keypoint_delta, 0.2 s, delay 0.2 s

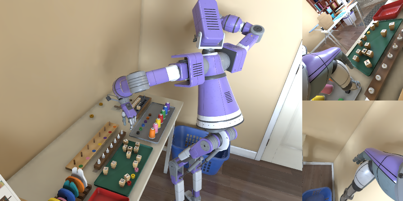R 421 452 1816, 0 100 0, -59 0 80, 96, tips 15 -12 123, 21 106 124, 4 106 125, -13 107 122. L -74 796 1109, 0 100 1, -69 -1 73, 26, tips 15 -18 125, 15 -75 126, 6 -43 74, -10 -40 66. Base. Camera 893, 4 48 87, 100 -8 0

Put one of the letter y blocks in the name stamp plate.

R500500500 L494527437500501505500500493t500500500i500500500m500500500r500500500 B500500500
